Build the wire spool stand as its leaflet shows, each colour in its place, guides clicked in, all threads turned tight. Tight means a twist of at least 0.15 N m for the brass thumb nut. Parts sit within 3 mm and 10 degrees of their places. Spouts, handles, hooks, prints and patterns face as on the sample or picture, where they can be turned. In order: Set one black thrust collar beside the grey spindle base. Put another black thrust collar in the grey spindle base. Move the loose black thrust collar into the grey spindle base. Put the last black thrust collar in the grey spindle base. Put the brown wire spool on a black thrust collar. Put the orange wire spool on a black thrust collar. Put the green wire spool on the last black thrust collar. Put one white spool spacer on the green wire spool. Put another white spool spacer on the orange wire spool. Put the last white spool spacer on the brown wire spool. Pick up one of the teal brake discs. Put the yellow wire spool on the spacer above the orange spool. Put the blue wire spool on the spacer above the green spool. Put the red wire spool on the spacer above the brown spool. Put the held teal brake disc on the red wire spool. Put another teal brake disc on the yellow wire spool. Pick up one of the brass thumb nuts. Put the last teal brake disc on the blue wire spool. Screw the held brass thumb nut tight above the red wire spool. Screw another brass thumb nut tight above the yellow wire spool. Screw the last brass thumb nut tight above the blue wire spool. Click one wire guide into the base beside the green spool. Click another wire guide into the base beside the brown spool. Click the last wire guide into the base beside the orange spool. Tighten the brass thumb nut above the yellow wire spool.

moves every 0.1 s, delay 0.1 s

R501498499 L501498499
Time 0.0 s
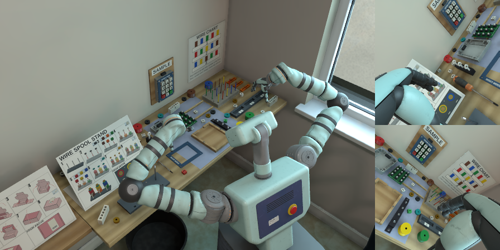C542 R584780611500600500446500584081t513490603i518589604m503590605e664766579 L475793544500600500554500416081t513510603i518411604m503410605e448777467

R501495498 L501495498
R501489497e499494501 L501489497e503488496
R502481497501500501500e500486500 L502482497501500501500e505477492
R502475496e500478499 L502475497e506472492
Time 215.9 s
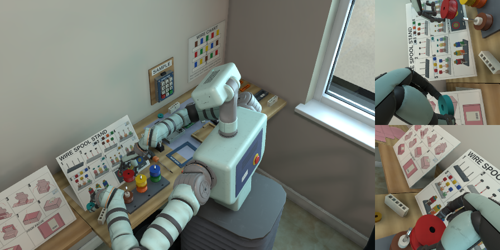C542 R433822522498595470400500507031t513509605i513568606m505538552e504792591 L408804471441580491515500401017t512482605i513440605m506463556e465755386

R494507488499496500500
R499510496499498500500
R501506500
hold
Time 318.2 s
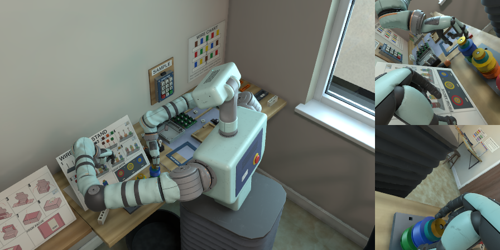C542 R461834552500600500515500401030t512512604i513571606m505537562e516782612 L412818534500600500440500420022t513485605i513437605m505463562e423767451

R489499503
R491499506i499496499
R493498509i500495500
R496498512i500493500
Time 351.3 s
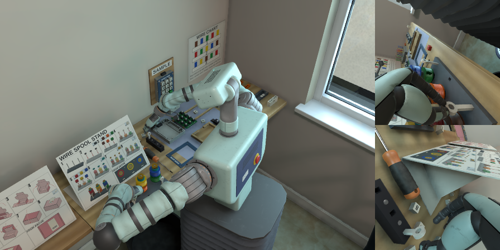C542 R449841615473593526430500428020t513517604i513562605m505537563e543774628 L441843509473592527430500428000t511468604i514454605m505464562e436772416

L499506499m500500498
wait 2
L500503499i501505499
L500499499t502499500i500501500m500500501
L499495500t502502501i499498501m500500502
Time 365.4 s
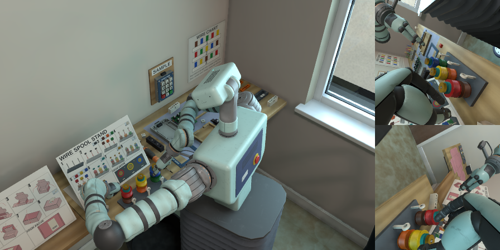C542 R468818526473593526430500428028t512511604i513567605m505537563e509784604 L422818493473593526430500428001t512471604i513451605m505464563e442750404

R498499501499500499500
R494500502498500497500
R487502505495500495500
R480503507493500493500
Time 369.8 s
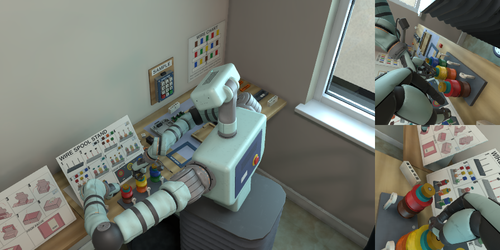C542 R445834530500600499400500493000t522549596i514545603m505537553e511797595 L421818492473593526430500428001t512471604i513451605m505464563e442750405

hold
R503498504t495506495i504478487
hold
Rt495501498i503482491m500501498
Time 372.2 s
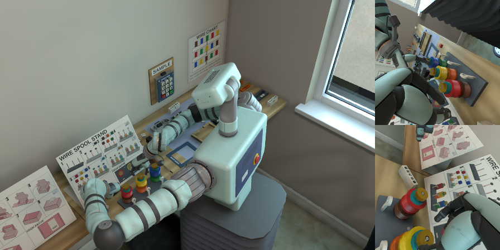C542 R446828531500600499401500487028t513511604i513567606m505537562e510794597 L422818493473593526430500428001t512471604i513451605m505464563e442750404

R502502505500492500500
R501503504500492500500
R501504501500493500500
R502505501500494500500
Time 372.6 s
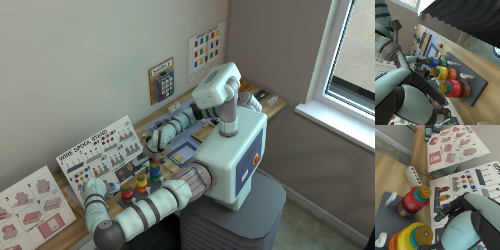C542 R446830533500600500403500475028t513511604i513567606m505537562e511793599 L422818493473593526430500428001t512471604i513451605m505464563e442750404

R502505501500494500500
R501505500500494500500t500503500i500497500
R501504500500495501500t500505500i500496500
R501503500500497501500t501515498i502485497m500500498
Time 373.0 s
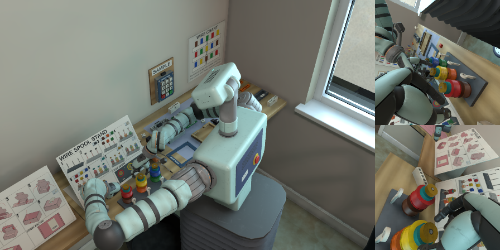C542 R446833533500600500406500467025t513513604i513565606m505537562e513794600 L422818493473593526430500428001t512471604i513451605m505464563e442750404

Rt500503500i500498500m499500500
R501499500500499500500t501510498i501490498m500500499
Rt500496501i499505501m500500501
hold
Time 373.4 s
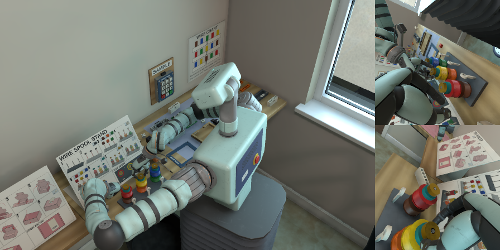C542 R446834533500600500406500465016t513519604i513558605m505537561e513794600 L422818493473593526430500428001t512471604i513451605m505464563e442750404

Rt500502500i500497500
R502499500t501518496i502481495m500500498
Rt502531489i504470488m500500497
R502498500t500504500i500497500m500500501
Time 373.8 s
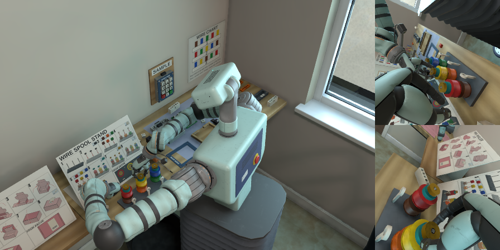C542 R446834533500600500406500465013t512521604i514556605m505537560e513794600 L422818493473593526430500428001t512471604i513451605m505464563e442750404

Rt502516496i501485496m500499500
Rt504526491i503475490m500500497
R502499500500502500500t504528489i504473488m500500497
R502499500500509500500t504527490i505474489m500500497
R502498499500515500500t505529488i506471487m500500497
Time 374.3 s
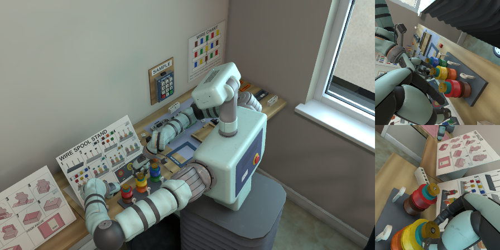C542 R446834533500600500405500468011t512522604i513556605m505536558e513795600 L422818493473593526430500428001t512471604i513451605m505464563e442750404

R502498499500518500500t506532486i506469484 L502498500
R501498499500520500500t507533486i506468484m500500497
R502498498500520500500
R502498499500518500500t511533485m500501498
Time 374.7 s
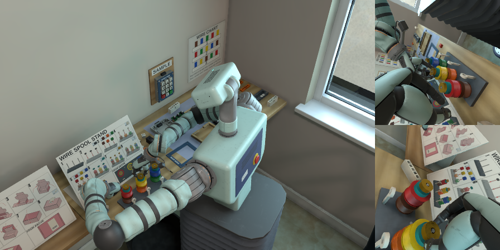C542 R446834533500600500400500495010t507522604i514555605m505536555e512799594 L422818493473593526430500428001t512471604i513451605m505464563e442750404

R502498499500512501500
hold
R502498499500501500500t515533485m500501499
hold
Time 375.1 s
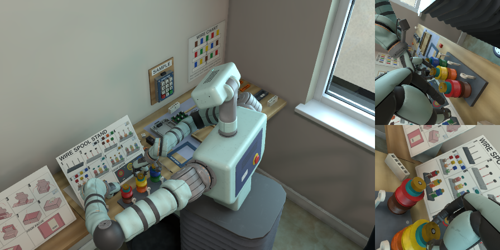C542 R446834533499600500400499509011t506523604i515555605m505538553e512801592 L422818493473593526430500428001t512471604i513451605m505464563e442750404

Rt511526491i502476490
Rt503509498i500491498m500499500
Rt499500500i499501500m500499501
Rt499499500i498501500
Rt500498500i499501500
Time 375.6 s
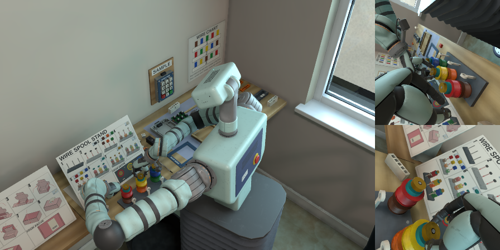C542 R446834533500600500400500509013t506521604i515557606m505537553e512801592 L422818493473593526430500428001t512471604i513451605m505464563e442750404

Rt501498500i500501500
Rt502493500i500505500m500500501
Rt504495500i499507499m500499505
Rt505497500i499505499m500500505
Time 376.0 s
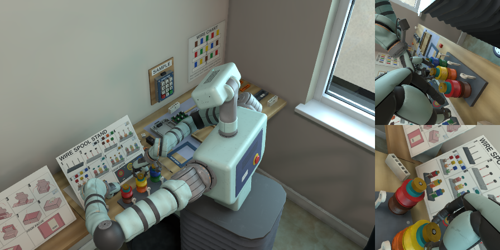C542 R446834533500600500400500509019t507517604i515560606m505537554e512801592 L422818493473593526430500428001t512471604i513451605m505464563e442750404

Ri498501500m500500505
Rt503501500m500500504
Rm500500503
Rm500500502
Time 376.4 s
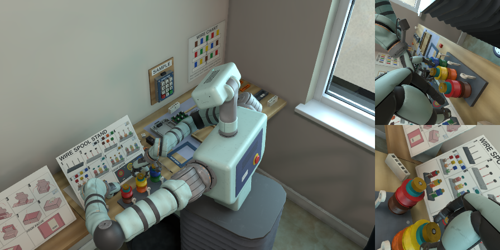C542 R446834533500600500400500509021t512516604i513563605m505537561e512801592 L422818493473593526430500428001t512471604i513451605m505464563e442750404

hold
Rm500500501
hold
R501494501
R500488502e495493503
R495482507
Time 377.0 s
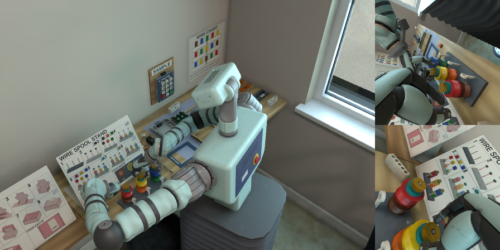C542 R446832533500600500400500509021t512516604i512563605m505537562e511800592 L422818493473593526430500428001t512471604i513451605m505464563e442750404

R488478513
R481478522
R475480528t500497501i500503500
R476482527500500500500t500495501i500505500
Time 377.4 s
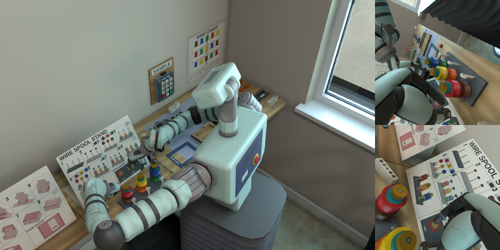C542 R439824540500600500400500509021t512516604i512563605m505537562e508793596 L422818493473593526430500428001t512471604i513451605m505464563e442750404

R480485524
R486489517t501498500
R492492510
hold
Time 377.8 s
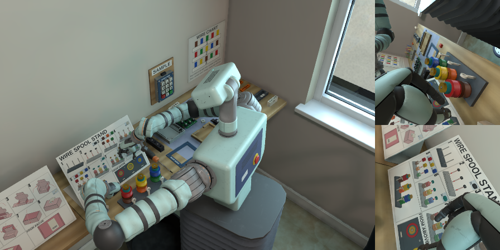C542 R430819549500600500400500509028t512512605i512567605m505537562e506788598 L422818493473593526430500428001t512471604i513451605m505464563e442750404

R501498501
hold
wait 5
R501499500 Lt500507500i499493500
Lt500512500i499487500
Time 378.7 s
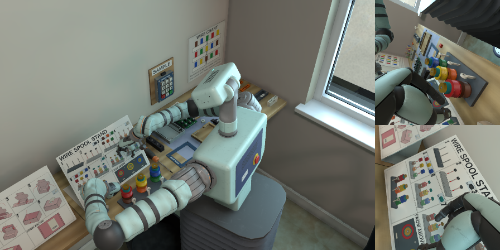C542 R430818550500600500400500509028t513512605i512568605m505537562e506788598 L422818493473593526430500428002t512471604i513450605m505464563e442750404

Lt500516500i499483500
hold
hold
hold
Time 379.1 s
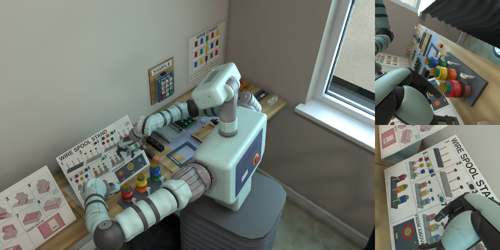C542 R430818549500600500400500509028t513512605i512568605m505537562e506788598 L422818493473593526430500428026t512487604i512433605m505464563e442750404

hold
hold
hold
hold
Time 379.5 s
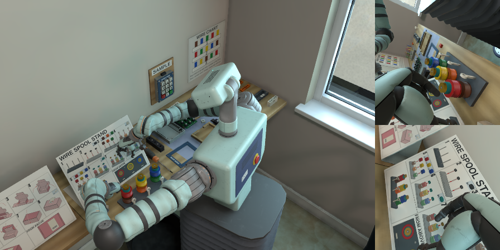C542 R430818549500600500400500509028t513512605i512568605m505537562e506788598 L422818493473593526430500428028t512488604i512432605m505464563e442750404

hold
hold
hold
hold
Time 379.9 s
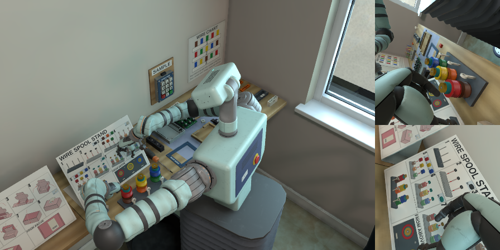C542 R430818549500600500400500509028t513512605i512568605m505537562e506788598 L422818493473593526430500428028t512488604i512432605m505464563e442750404

done
